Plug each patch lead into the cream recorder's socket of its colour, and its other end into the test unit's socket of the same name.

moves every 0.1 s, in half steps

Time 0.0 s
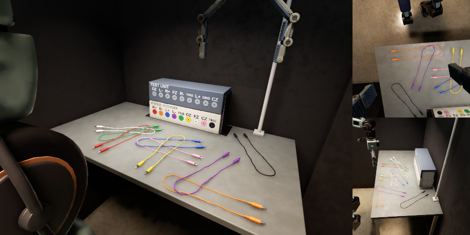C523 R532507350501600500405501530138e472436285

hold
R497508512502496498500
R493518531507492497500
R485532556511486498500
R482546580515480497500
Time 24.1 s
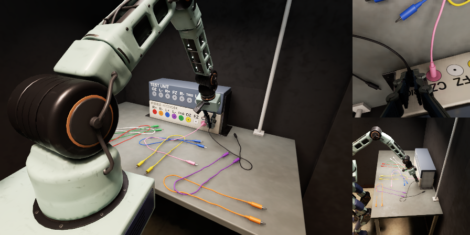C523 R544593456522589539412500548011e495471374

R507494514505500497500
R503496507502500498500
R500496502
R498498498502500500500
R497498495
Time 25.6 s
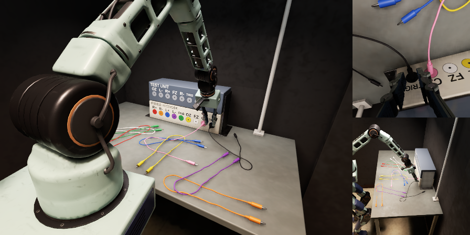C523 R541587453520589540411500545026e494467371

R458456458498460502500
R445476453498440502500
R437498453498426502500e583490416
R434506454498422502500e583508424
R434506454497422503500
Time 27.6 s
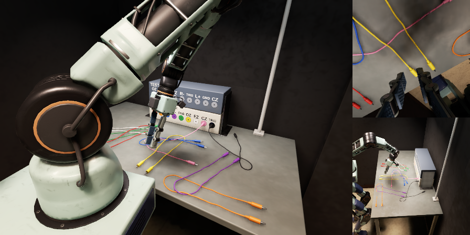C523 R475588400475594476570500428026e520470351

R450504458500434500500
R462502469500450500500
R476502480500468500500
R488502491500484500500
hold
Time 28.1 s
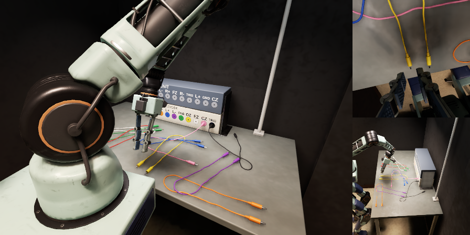C523 R468589394485594469590500456026e515470356

hold
hold
R500516498500502500500
R500532498500504500500
R498548498500506500500
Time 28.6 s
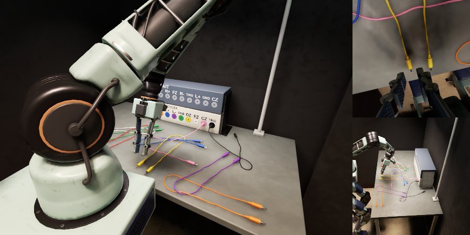C523 R468594394484594469589500454026e516472358

R500554498500508500500
R500550500
R500538502502502500500
R500526500
R500518498
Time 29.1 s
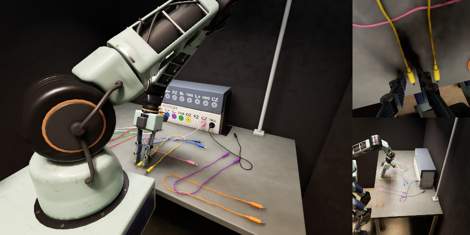C523 R467604394483594470587500451026e517478363

R500510500
R500510500500500498490
R500510500500500498490
R502510498500500500490
R507510497498500500483
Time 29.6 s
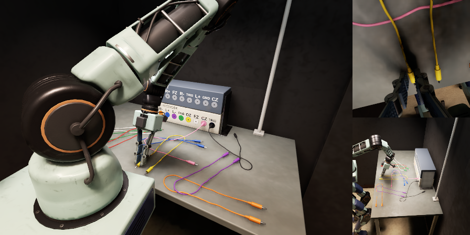C523 R467604394483594471587501451013e517478363

hold
hold
hold
hold
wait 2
R506488501
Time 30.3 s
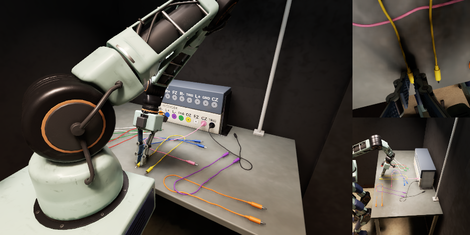C523 R467604394483594470587501452011e517479363

R508464508
R509434516500504500500e500470471
R513420523500510500500e502466466
R523432536500530500500
R528450549500554500500
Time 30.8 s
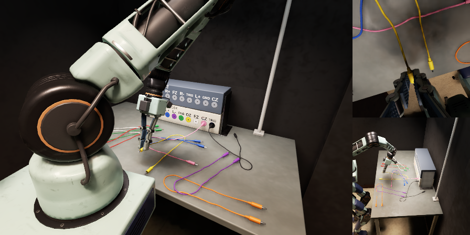C523 R471589400481594473582500442011e517471355

R530474556500568500500
R529492554500572500500
R529500552500572500500
R529500552500572500500
R529500552500574498500
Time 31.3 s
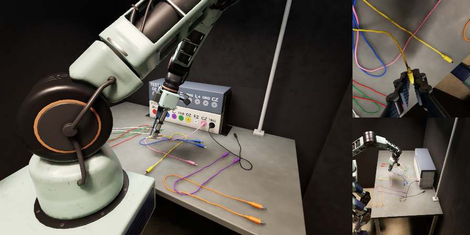C523 R479585414467594490528500404011e519469351

R531500552500576498500
R531500552502574498500
R531500552502572498500
R529500552500572498500
R531498552500574498500
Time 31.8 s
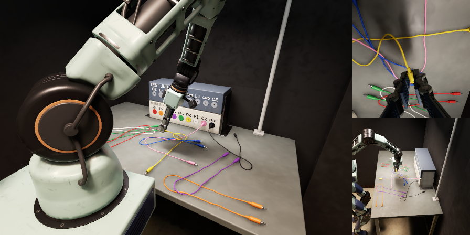C523 R487585428469594514459500409011e515464350

R531498552500574498500
R531498552500574498500
R531500552500574498500
R533498553500574498500
R533498553500576498500
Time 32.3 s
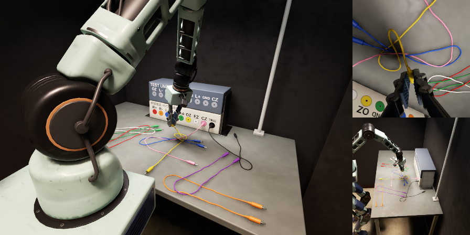C523 R496585443485594531410499457011e503460357

R532498550500574498500
R532498550500574498500
R532498548500574498500
R534502551500574498500
R532506550500566498500
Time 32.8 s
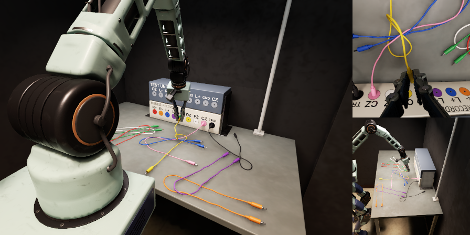C523 R505585457508594533403499525011e483460370

R528520547500548498500
R524536540500526498500
R518540531500512498500
R512532521
R506518510
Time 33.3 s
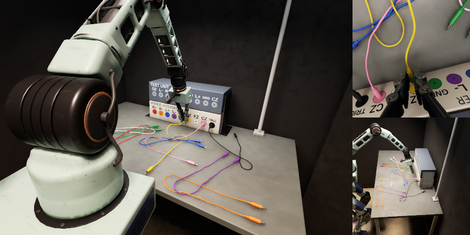C523 R511592467516594530412500548011e477471381

hold
hold
hold
R503500507
R507502514
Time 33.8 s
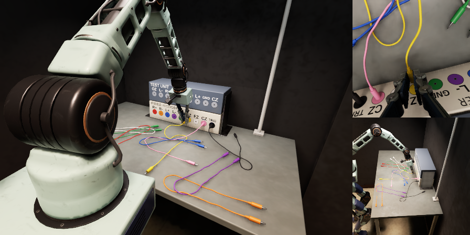C523 R511593468516594530412500548011e477472382

R507502514
R506502512
R506500512
R506500512
R505500507
